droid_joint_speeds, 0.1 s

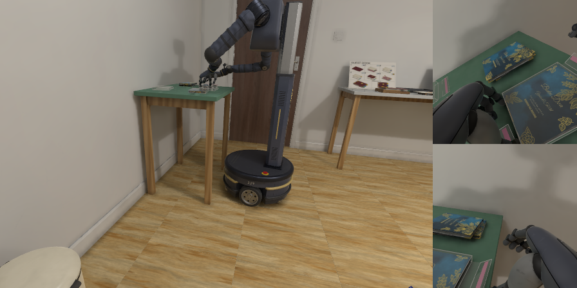R joints 1 37 -9 88 73 -27 -6, 559 -296 808, 31 52 -80, 95 -9 31, 77, tips 16 1 125, 21 93 126, 4 93 125, -12 94 121, -28 94 108. L joints 47 10 -85 89 10 -72 93, 500 -83 796, 3 -21 -98, -100 -6 -2, 42, tips 15 -7 124, 15 -86 125, 6 -44 72, -10 -41 64, -21 -40 58. Torso joints 737. Base. Camera -217 1596 956, 32 -89 -34, -94 -35 4

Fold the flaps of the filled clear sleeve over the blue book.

[-0.02, -0.10, -0.01, 0.14, -0.39, -0.03, 0.32, 0.19, 0.000, 0.000, 0.000, 0.000, 0.000, 0.000, 0.000, 0.000, 0.000, 0.000, 0.000, 0.000, 0.000, 0.000, 0.000, 0.00, 0.00, 0.00, 0.00, 0.00, 0.01, 0.00, 0.56, 0.000, 0.000, 0.000, 0.000, -0.010, 0.000, 0.000, 0.000, 0.009, 0.000, 0.002, 0.014, -0.002, -0.003, 0.010, 0.000, 0.000, 0.000, 0.00]
